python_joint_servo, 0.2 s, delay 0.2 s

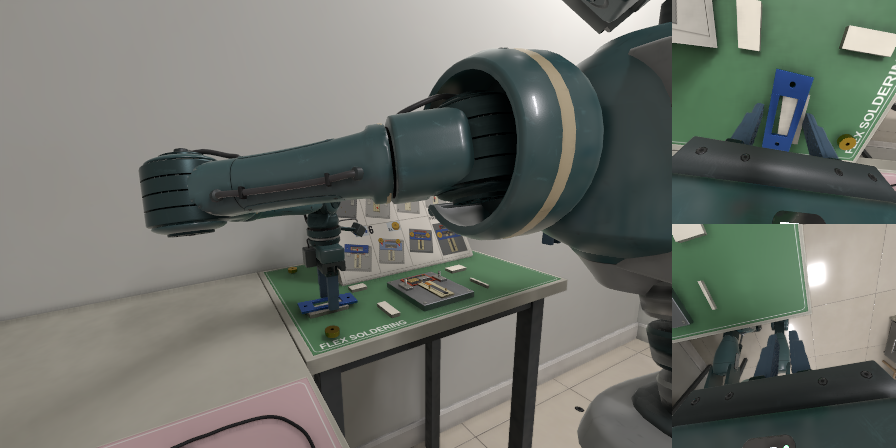R joints 120 48 -121 136 -81 71 71, 308 -172 957, -1 0 -100, 17 -98 0, 15. L joints 73 73 -86 118 80 -82 -41, 374 323 872, -1 0 -100, -100 -8 1, 55. Torso joints 383. Base. Camera -232 440 1161, 95 -22 -21, -24 -97 -6
right.servo_j([2.099, 0.844, -2.110, 2.375, -1.411, 1.243, 1.236])
right.gripper.move(0.015)
left.servo_j([1.270, 1.282, -1.495, 2.061, 1.404, -1.428, -0.708])
left.gripper.move(0.055)
torso.move(0.383)
base.move(0.000, 0.000, 0.000)

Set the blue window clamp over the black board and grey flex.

left.servo_j([1.268, 1.282, -1.495, 2.061, 1.401, -1.426, -0.708])
left.gripper.move(0.052)
